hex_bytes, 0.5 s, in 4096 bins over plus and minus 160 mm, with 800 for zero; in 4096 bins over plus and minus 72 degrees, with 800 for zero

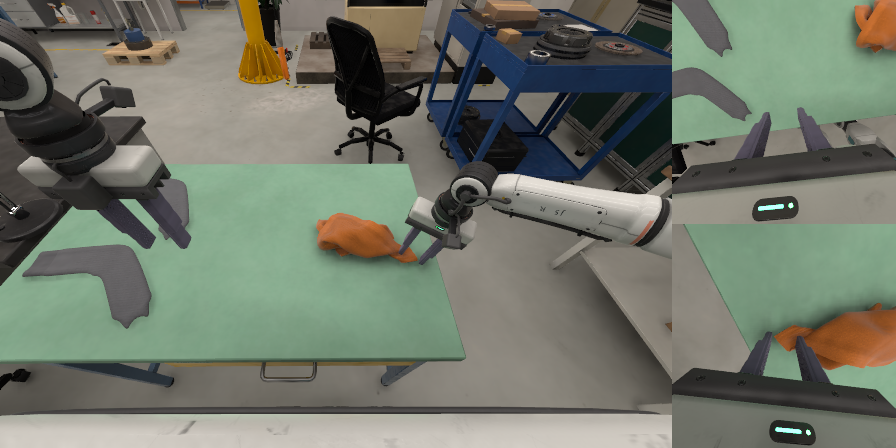R 198 540 332, -14 99 7, -88 -16 45, 45. L -286 336 235, 0 100 0, 100 0 0, 50. Base. Head 0 52. Camera 703, 0 78 62, 100 0 0

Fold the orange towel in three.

8018318078008017FEB628008008008008008009BF800800800800800
